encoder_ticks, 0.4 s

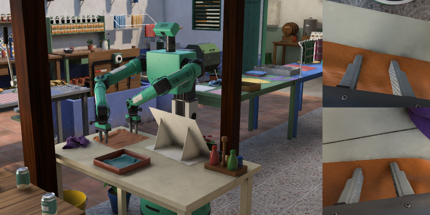R joints 74 14 -98 63 -99 72 53, 684 -65 19, -1 0 -100, -3 -100 0, 45. L joints 82 5 -118 103 74 -65 102, 408 -56 19, -1 1 -100, 3 100 1, 44. Torso joints 701. Base. Camera 2437 1947 887, -74 -63 -24, -65 76 -1
2885,2205,931,2760,921,2869,2651,45,2978,2108,703,3223,2893,1313,3208,44,701,0,0,2048

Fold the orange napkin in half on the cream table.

2881,2204,930,2757,919,2865,2650,45,2974,2108,701,3219,2890,1315,3207,44,701,0,0,2048
